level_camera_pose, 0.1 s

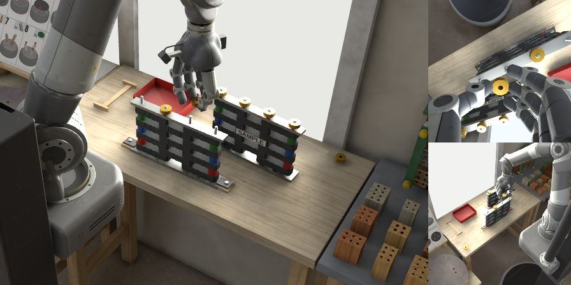R 14 896 1257, 1 100 -1, -49 1 87, 24, tips 0 -23 175, 30 20 177, 0 24 178, -30 19 177. Base. Camera 1975, 4 63 77, 100 -6 0
R503724564501600499451501587024t500500500i500500500m500500500r500500500 B500500500

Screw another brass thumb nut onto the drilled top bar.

R500730566500600500443500582010t500503499m500496499
